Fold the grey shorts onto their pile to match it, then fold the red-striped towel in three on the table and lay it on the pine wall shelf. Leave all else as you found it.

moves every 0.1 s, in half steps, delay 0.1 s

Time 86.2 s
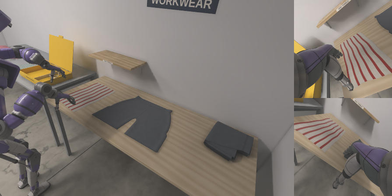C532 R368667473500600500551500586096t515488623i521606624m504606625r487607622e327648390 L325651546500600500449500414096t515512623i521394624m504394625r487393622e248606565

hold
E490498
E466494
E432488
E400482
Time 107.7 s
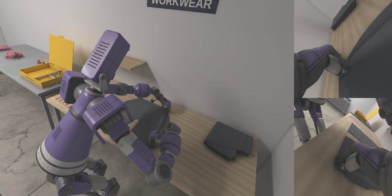C532 R529704430500600500418500558001t515543623i521561625m504557625r487555621e527659350 L559703530512596524406504532002t515465625i521446625m505450627r488453622e463643506

R502508499
hold
R502506499m501490496
L498508501
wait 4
L498510501
hold
hold
hold
R500508497
L498508501
hold
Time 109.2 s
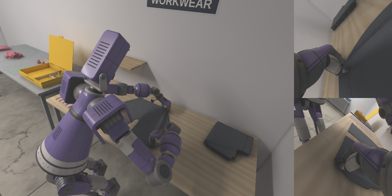C532 R529704430500600500419500558001t516543623i521561625m504557625r487555621e527659350 L559703530512596524406504532002t516465625i522446625m508449626r488453622e463643506

R500506497
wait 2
R500498500 L497506500500500500500
R498490501 L494502500500502497500
R494478505 L493496501500502494500
R491464508m501489495 L490490504500502494500
R486454512 L488482505501502492500
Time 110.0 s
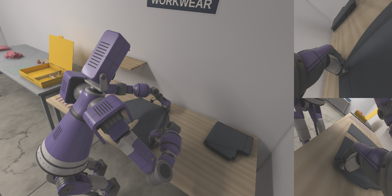C532 R528701430500600500419500558001t516544623i522560624m504558626r487555621e528658351 L558702530515596524406506534002t516464625i522446625m508449627r488453622e459645510

R483448515 L488478505502504490500
R482448516 L486478505502504490500
R479448516500498500500 L484478506502504490500
R476450518 L484478506501502492500
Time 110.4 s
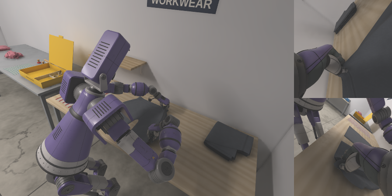C532 R525692433500600499418501558001t516544623i522560624m504558626r487555621e530657353 L556698531521595525407511536002t516464625i522446625m508449627r488453622e453646514

R473452521 L484478509501502492500
R472454522 L482480510501504492500
R470454521 L481482509501504492500
R467456523 L481482509500502494500
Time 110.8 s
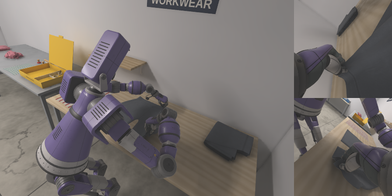C532 R520681437500600499418501557001t516544623i522560624m504558626r487555621e533656358 L553694533528593525409517538002t516464625i522446625m508449627r488453622e446646519

R469460522 L481482509500502494500
R479476513 L487488506
R493492504
hold
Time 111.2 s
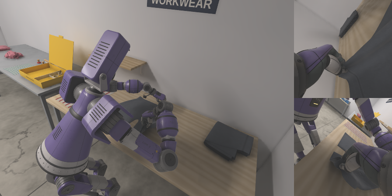C532 R514673441500600499418501557001t516544623i522560624m504558626r487555621e535656365 L549690535532591525410520539002t516464625i522446625m508449627r488453622e441646522

hold
hold
hold
hold
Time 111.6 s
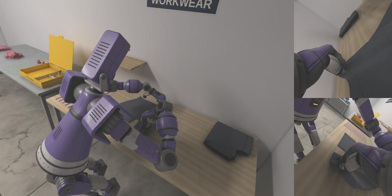C532 R514673441500600500418500557001t516544623i522560624m504558626r487555621e535656365 L549690534532591525410520539002t516464625i522446625m508449627r488453622e441646522

hold
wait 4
R485482510 L491494505502500496500
R472466519 L482486510502502493500
R464460526500498500500 L478484514502502493500
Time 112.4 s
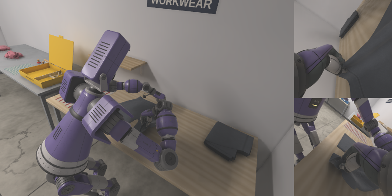C532 R512671443500600500418500557001t516544623i522560624m504558626r487555621e536656366 L548689535533591525411522540002t516464625i522446625m508449627r488453622e440647523

R462460526 L477484513500502494500
R461462526 L478484511500502494500
R460462527 L477484513501504492500
R458464529 L477484513501504492500
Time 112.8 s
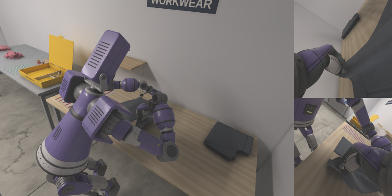C532 R504663448500600500418500557001t516544623i522560624m504558626r487555621e538655377 L544686538538589526413526541002t516464625i522446625m508448627r488453622e433647525

R459466529 L476486515502502493500
R457468527 L476486515502502493500e470494511
R456470528 L475488514501502492500
R457474530 L475488514501504492500
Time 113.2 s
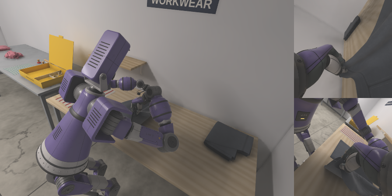C532 R495656454500600500418500557001t516544623i522560624m504558626r487555621e540653389 L539683541543586526415530543002t517464625i522446625m508448627r488453622e427647527

R455474531 L472490514501504492500
R454474530 L474488515502504490500
R451478529501498502500 L474492515502504490500
R453484531 L474494515501504492500i498517492
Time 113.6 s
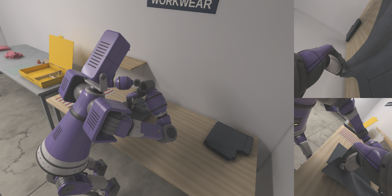C532 R484650461500600500417500556001t516544623i522560624m504558626r487555621e539649405 L533680544551582525419536546002t517463625i522446625m508448627r488453622e418648529

R454492530 L474498515498502491500
R451500529500500500500 L473500518498502494500
R450508531 L473504518496502495500
R451514529 L473506518495502497500
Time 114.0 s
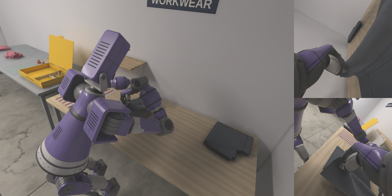C532 R475649467500600500417500556001t516544623i522560624m504558626r487555621e536648414 L528679547555580523421540547002t516463625i520446625m508448627r488453622e414649529

R451518529 L475508520493502498500
R451520529500498500500e482498534 L475508517494502500500
R453522528e490488528 L478508517494502500500
R454524527e487494528 L475510517494502500500
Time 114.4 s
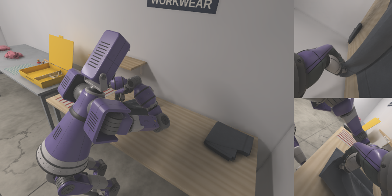C532 R465653473500600499417501555001t516544623i522560624m504558626r487555621e532648422 L523681551556581519423543547002t516463625i520446625m508448627r488453622e410651528

R456526528 L476510515496502498500
R457530527501500502500 L478512517496502498500
R456532526 L478512517496502498500
R457534524 L479514516496500498500
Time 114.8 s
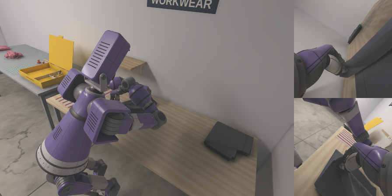C532 R456659479500600499417500555001t516544623i522560624m504558626r487555621e527648428 L518683554557581515424545546002t516463625i520446625m508448627r488453622e408653527

R459534523 L479516516496500498500
R459538523 L479516516496502498500
R462538523 L479516516496502498500
R462538523 L481516514497502500500
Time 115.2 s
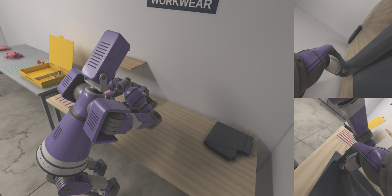C532 R446668485500600499417500555001t516544623i522560624m504558626r487555621e520653434 L513687557558580512425548546002t516463625i520446625m508448627r488453622e406655526

R463536522 L482516513497502500500e497498500
R478524511 L488510508497500500500
hold
hold
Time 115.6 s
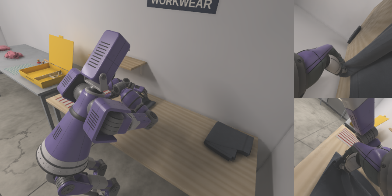C532 R441673488500600500417500555001t516544623i522560624m504558626r487555621e516655435 L510689559558580510425549545002t516463625i520446625m508448627r488453622e406655526

R500498500
R500500500500498500500
R500500500
hold
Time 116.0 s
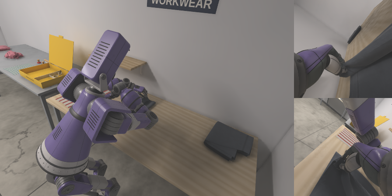C532 R441673488500600500416500554001t516544623i522560624m504558626r487555621e516655435 L510689559558581510425549545002t516463625i520446625m508448627r488453622e406655526

hold
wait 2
R484518509e501486510 L492508507497500500500
R469536516e502474517 L486516512496502498500
R465546520e500468521 L482520513496502498500
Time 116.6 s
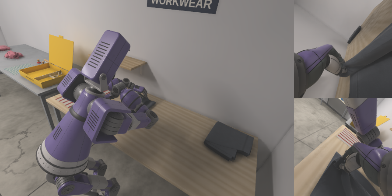C532 R439676489500600500416500554001t516544623i522560624m504558626r487555621e516654436 L509690560558581509425549545002t516463625i520446625m508448627r488453622e406655526

R468546518e496474520 L484520512496502498500
R472548514e488492513 L486520512494502500500
R474548512 L489520512494502500500
R475550511 L491520511496502498500
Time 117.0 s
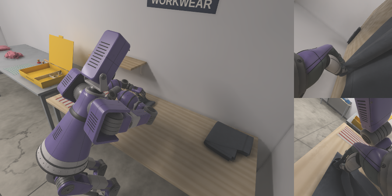C532 R433686492500600500416500554001t516544623i522560624m504558626r487555621e515649440 L506694562559580505426551544002t516463625i520446625m508448627r488453622e407657525

R477552510 L491524511493502498500
R480548507e476536497 L492522509493502498500
R486540505500498500500e479532494 L494516508
R490530501 L495512504497500500500
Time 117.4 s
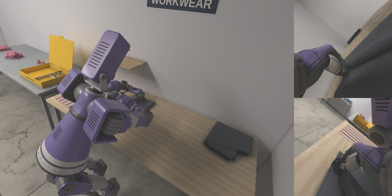C532 R428696494500600499416500554001t516544623i522560625m504558626r487555621e510655440 L504699564560580501428554543001t516463625i520446625m508448627r488453622e411658524

R493520501 L498508504497500500500
R496512501
R497504500
hold
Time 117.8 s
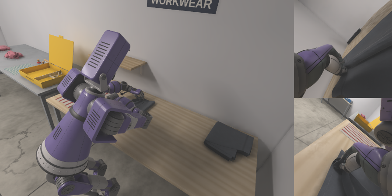C532 R427700495500600500416500554001t516544623i522560625m504558626r487555621e508658440 L504700565560580500428555543001t516463625i520446625m508448627r488453622e413658524

hold
Lm497513493
Rt502516493i499491497m500494497r500504501 Lt502477489i500510495m497508495r499495501
Rt500495499i499503500m500506499r500509500 Lt500498497i501494499m496493498r499487501
Rt499478502i499512501m500512500r500514500 Lt499516500i501479501m496480498r499477501
Rt499475502i500514501m500513500r500516500 Lt499519500i501480500m498483499r500479499
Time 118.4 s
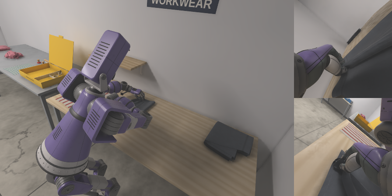C532 R427700494500600500416500554010t516538623i521564625m504563625r487563622e508658440 L504700565560580500428555543010t516465623i521439625m505441625r487440623e413658524

Rt499478502m500512501r500512500 Lt499519501i501485501m499486500r501486499
Rt500491500m500507500 Lt500508500i500496500m500493500r501493499
Rt500498500i500501500m500503500
hold
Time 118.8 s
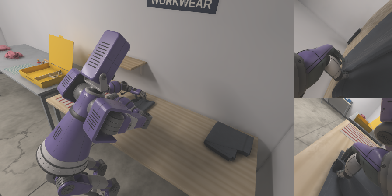C532 R427700494500600499416500554041t515519625i521575626m504574625r487575622e508658440 L504700565561580500428555543039t515479624i521425626m504425625r487425622e413658524

Rt500501500
Lt500503501
L498500501
R498500501 L498498501
L498496501t500504500
R498500501 L498496501
R498500501 L497496500t500503500
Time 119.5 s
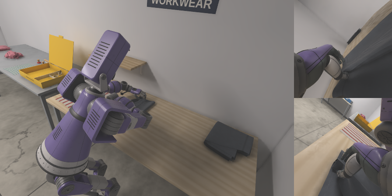C532 R427700495500600500416500554041t515519624i521575626m504574625r487575622e508658440 L504700565560580500428555543041t515481625i521425626m504425625r487425622e413658524

L497494500
R498500501 L498494501t500499500
R498500501 L498496501t500498500
L498498501
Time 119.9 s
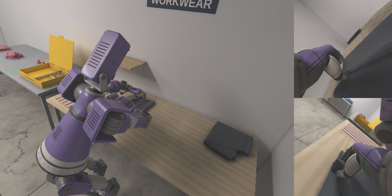C532 R427700495500600500416500554040t515519624i521575626m504574625r487575622e507658440 L503699565560580500428555542042t515483624i521425626m504425625r487425622e412658525

R498500501
hold
hold
hold
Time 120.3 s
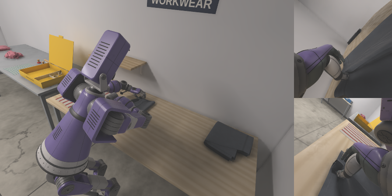C532 R426700495500600499416500554040t515519624i521575626m504574625r487575622e507658440 L503698565560580500428555542041t515481624i521425626m504425625r487425622e412658525

Rt500495500i500504500m500505500r500505500 L502498499501500502500t500505500i500495500m500495500r500495500
Rt500490500i500510500m500510500r500510500 L500496497503500503500t500510500i500490500m500489500r500489500
R500496500 L500492497502500506500t500515500i500485500m500485500r500486500
R500494500 L500492494502500509500t500517500i500483500m500483500r500483500
R500494500 L502490493505498512500t500516500i500482500m500483500r500485499
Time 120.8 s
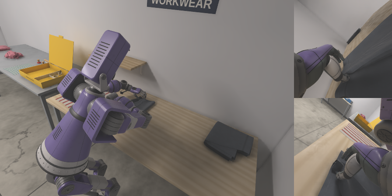C532 R426700495500600499416500554056t515511624i521583626m504583626r487583622e507658440 L503698565559581501427553543060t515490625i521416626m504415625r487415622e411657525

R500494500 L501490492505498514500t500515499i500486499m500486500r500486499
R499494498 L499490490505498514500
R500494500 L498492489506498513500r500494500
R500494500 L497496487508498515500
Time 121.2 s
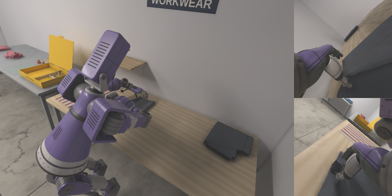C532 R426698495500600499416500554060t515509624i521584626m504584625r487585622e507658441 L503696563551586504421544544096t515509624i521397625m504397626r487398621e407654527

R502496499501502502500 L495498488505498514500
R507496499503504503500 L495498486505500514500
R514498498504504505500 L493498483505500514500
R520498496505506506500 L491500481506500516500
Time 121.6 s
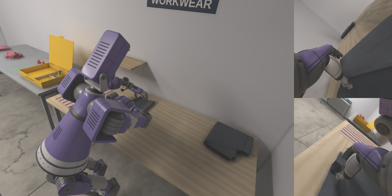C532 R427697495499600500416499555060t515509624i521584626m504584625r487585622e508658440 L502695561541591509417533544096t515510624i521397625m504396626r487395621e404651528

R526498493504506507500 L490502480506498516500
R530496495504506507500 L490502477505498514500e483478507
R530498495505506506500 L490504480505500514500
R529500496505506506500 L491504481505500514500
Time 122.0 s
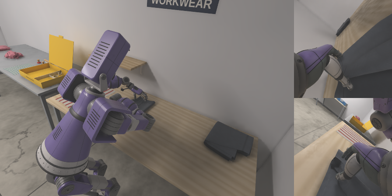C532 R432697494494600504419493558060t515509624i521584626m504584625r487585622e513660435 L499696556530594513413522545096t515510624i521397625m504396626r487395621e401648530

R526500496504506507500 L493506483505500514500
R517500495502504506500 L495506488505498514500
R509502498504504505500 L498508494505498514500
R504510499 L499512498503498513500
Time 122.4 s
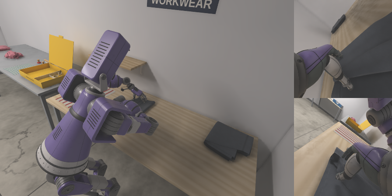C532 R437696493490599507422488561060t515509624i521584626m504584625r487585622e517661429 L497697553520596517411511545096t515510624i521397625m504396626r487395621e400645531

R503518500 L500518500504498510500
R500520500 L498518501502498509500
R500514500 L498514501
R500508500 L500506500500500503500
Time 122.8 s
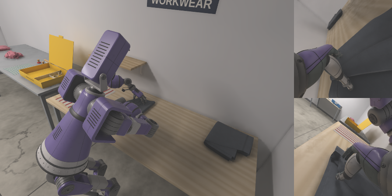C532 R437699493489599509423486562060t515509624i521584626m504584625r487585622e518663427 L497700553512597519410502544096t515510624i521397625m504396626r487395621e403645531

L500502500
hold
hold
R497500503 L497500503
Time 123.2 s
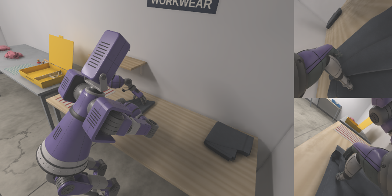C532 R437700493489599509423486562060t515509624i521584626m504584625r487585622e517664426 L497701553511598519410501544096t515510624i521397625m504396626r487395621e403645531

R494500508501500502500 L492500507
R491500511 L489500512
R488498513503500503500 L486500515
R483498517503500503500 L482500519
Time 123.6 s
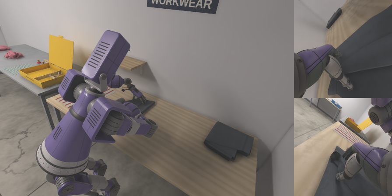C532 R436700495488599509423485562060t515509624i521584626m504584625r487585622e516664427 L495701555511598519410501544096t515510624i521397625m504396626r487395621e403645531

R480498520504500505500 L479500521
R479498521504500505500 L477500523
R480498523504500505500 L479500524
R479498524504500505500 L479500524
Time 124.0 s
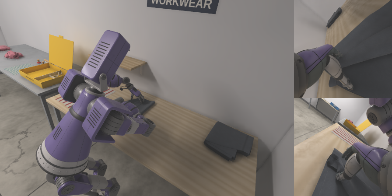C532 R432700499485598512423481561060t515509624i521584626m504584625r487585622e513665430 L491701559511598519410501544096t515510624i521397625m504396626r487395621e400644531

R479498524504500505500 L479500524
R480498523504500505500 L477500523
R480498520504500505500 L479500521
R488500513 L488500513
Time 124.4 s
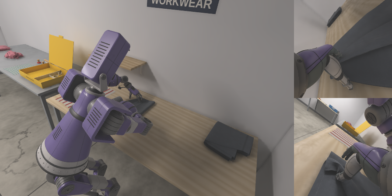C532 R427700504482597514424477561060t515509624i521584626m504584625r487585622e509665433 L486701565511598519410501544096t515510624i521397625m504396626r487395621e399644531

hold
L500502500
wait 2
L500500500
R498500501
R491500508501500502500 L502496499
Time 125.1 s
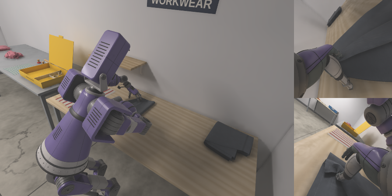C532 R426700505481597515424476560060t515509624i521584626m504584625r487585622e507666434 L485701566511598519410501544096t515510624i521397625m504396626r487395621e398644531

R483498517503500503500 L504492499
R480498523504500505500 L507488496
R480498523502500506500 L510488494
R479500521502500506500 L516490488e505492503
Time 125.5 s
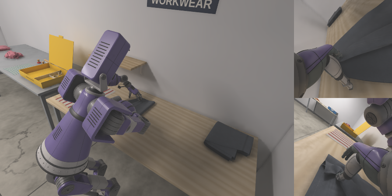C532 R423699508480597516424474560060t515509624i521584626m504584625r487585622e505666436 L486700565511598519410501544096t515510624i521397625m504396626r487395621e399644531

R479498521504500505500 L521496484
R479500521504500505500e483496515 L525500480
R479498524504500505500 L526502478
R480498523504500505500 L526500478
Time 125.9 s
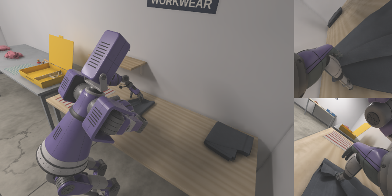C532 R419699513476595518425470559061t515509624i521584626m504584625r487585622e501666438 L490699562511598519410501544096t515510624i521397625m504396626r487395621e400643531

R479498521504500505500 L524498479
R479500521504500505500 L521500482
R480498523504500505500 L517502485
R482500521504502505500 L511510491
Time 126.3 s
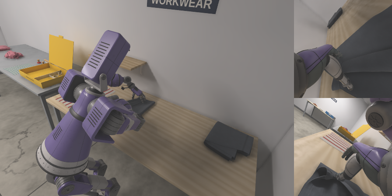C532 R414699518473594521426466558061t515509624i521584626m504584625r487585622e496665441 L495699558511598519410501544096t515510624i521397625m504396626r487395621e403644531

R483498517t500501500 L508516493
R489500512501500502500 L505516496
R492500509 L503512497
R497500505501500502500 L500508500
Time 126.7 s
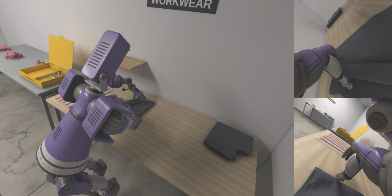C532 R411698522471593522427464558060t515510624i521584626m504584625r487585622e492665443 L497701556511598519410501544096t515510624i521397625m504396626r487395621e404645531

Rt500499500
hold
hold
hold
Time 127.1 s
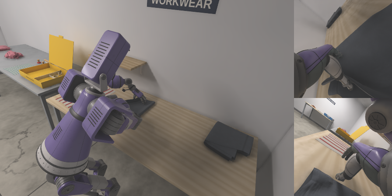C532 R410698522471593523428463558060t515509624i521584626m504584625r487585622e492665443 L497702556511598519410501544096t515510624i521397625m504396626r487395621e405646531

hold
hold
hold
hold
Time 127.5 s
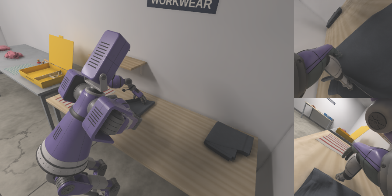C532 R410698522471593523428463558060t515509624i521584626m504584625r487585622e492665443 L497702556511598519410501544096t515510624i521397625m504396626r487395621e405646531

hold
hold
hold
hold
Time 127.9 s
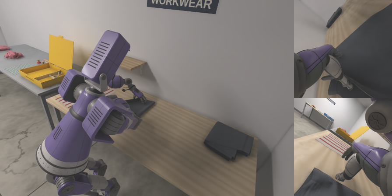C532 R410698522471593523428463558060t515509624i521584626m504584625r487585622e492665443 L497702556511598519410501544096t515510624i521397625m504396626r487395621e405646531

hold
hold
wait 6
R502488499 L497498505
R503476497 L492496509
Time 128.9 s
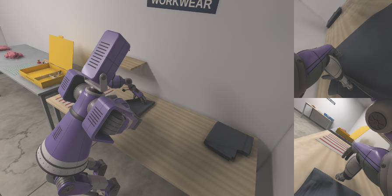C532 R410698522471593523428463558060t515509624i521584626m504584625r487585622e492665443 L497702556511598519410501544096t515510624i521397625m504396626r487395621e405646531

R507462496 L488494513
R510456494e526472509 L485494516
R516458491499502498500e536462511 L480494520
R524468485496504495500e537470505 L480494523
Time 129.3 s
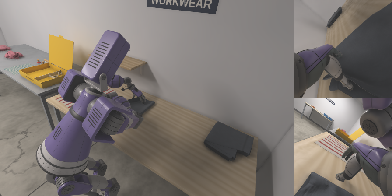C532 R412691521471593523428463558060t515509624i521584626m504584625r487585622e495662444 L494701559511598519410501544096t515510624i521397625m504396626r487395621e403645531

R534478478495504494500 L477496523
R547482472493506492500e549478489 L476496524
R556486464493506492500e561468484 L477498523
R563490460493506492500e564472476 L479500524
